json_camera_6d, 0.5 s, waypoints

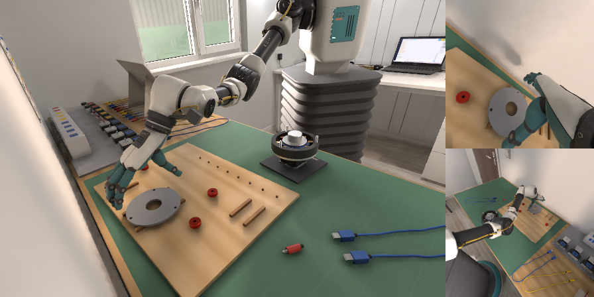R -164 95 519, 7 88 46, -71 37 -60, 96, tips 15 -29 113, 21 122 114, 4 123 114, -12 123 111, -29 119 90. Base. Camera 387, -9 -87 -48
{"arm": {"position": [-0.164, 0.095, 0.519], "rotation": [0.699, 0.290, -0.654, -0.713, 0.367, -0.598], "gripper": 0.096, "thumb": [0.015, -0.029, 0.113], "index": [0.021, 0.122, 0.114], "middle": [0.004, 0.123, 0.114], "ring": [-0.012, 0.123, 0.111], "little": [-0.029, 0.119, 0.090]}, "base": [0.000, 0.000, 0.000]}

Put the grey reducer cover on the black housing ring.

{"arm": {"position": [-0.162, 0.131, 0.540], "rotation": [0.699, 0.290, -0.654, -0.712, 0.367, -0.598], "gripper": 0.096, "thumb": [0.015, -0.030, 0.112], "index": [0.021, 0.123, 0.113], "middle": [0.004, 0.123, 0.115], "ring": [-0.012, 0.123, 0.111], "little": [-0.028, 0.119, 0.090]}, "base": [0.000, 0.000, 0.000]}
